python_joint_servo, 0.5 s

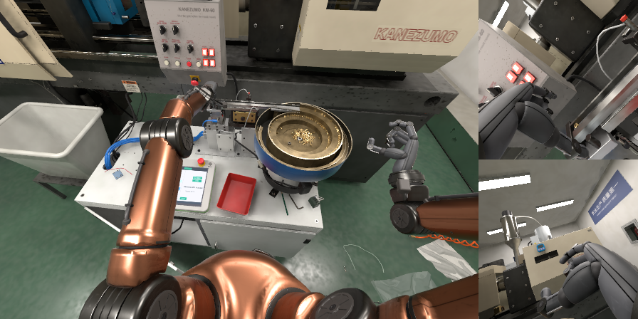R joints 47 18 8 137 -50 -88 62, 452 -306 544, 77 64 2, 53 -67 52, 32, tips 13 8 94, 13 67 92, 5 37 63, -9 34 55. L joints 1 71 -13 42 -43 -1 33, 818 207 358, 50 1 -87, -87 1 -50, 63, tips 12 13 102, 12 -88 104, 5 -36 62, -8 -34 55. Torso joints 229. Camera 55 9 890, 60 7 -79, 11 -99 0
right.servo_j([0.814, 0.307, 0.144, 2.398, -0.871, -1.535, 1.083])
right.gripper.move(0.032)
right.move_thumb(0.013, 0.008, 0.094)
right.move_index(0.013, 0.067, 0.092)
right.move_middle(0.005, 0.037, 0.063)
right.move_ring(-0.009, 0.034, 0.055)
left.servo_j([0.011, 1.242, -0.218, 0.736, -0.745, -0.023, 0.571])
left.gripper.move(0.063)
left.move_thumb(0.012, 0.013, 0.102)
left.move_index(0.012, -0.088, 0.104)
left.move_middle(0.005, -0.036, 0.062)
left.move_ring(-0.008, -0.034, 0.055)
torso.move(0.229)

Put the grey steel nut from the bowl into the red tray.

right.servo_j([0.766, 0.335, 0.111, 2.268, -1.064, -1.400, 0.952])
right.gripper.move(0.018)
right.move_thumb(0.014, 0.018, 0.090)
right.move_index(0.014, 0.059, 0.092)
left.servo_j([-0.294, 0.993, -0.656, 1.311, -0.366, -0.385, 0.485])
left.gripper.move(0.061)
left.move_thumb(0.012, 0.011, 0.103)
left.move_index(0.013, -0.089, 0.104)
